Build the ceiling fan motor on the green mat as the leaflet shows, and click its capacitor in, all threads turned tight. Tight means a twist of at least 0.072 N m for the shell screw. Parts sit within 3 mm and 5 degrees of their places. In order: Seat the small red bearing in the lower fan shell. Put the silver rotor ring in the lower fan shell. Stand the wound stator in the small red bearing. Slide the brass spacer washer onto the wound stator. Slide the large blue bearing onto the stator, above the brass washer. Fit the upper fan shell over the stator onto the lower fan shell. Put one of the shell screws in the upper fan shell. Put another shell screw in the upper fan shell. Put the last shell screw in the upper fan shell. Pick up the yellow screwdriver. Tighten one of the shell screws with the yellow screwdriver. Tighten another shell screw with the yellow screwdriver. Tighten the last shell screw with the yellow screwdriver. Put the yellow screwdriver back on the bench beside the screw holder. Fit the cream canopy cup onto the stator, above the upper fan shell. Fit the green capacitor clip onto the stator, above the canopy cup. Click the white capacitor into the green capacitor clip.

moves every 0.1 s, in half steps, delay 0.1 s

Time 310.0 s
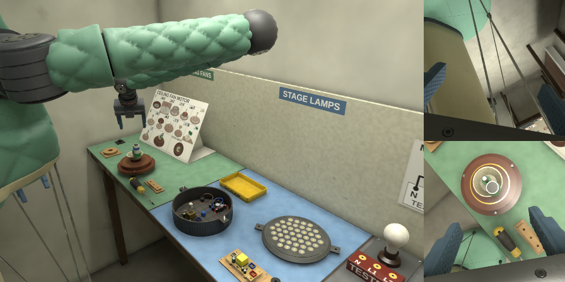C524 R415606534491592538598503517080e527512463 L313669509549574454586450510110e198612446

done
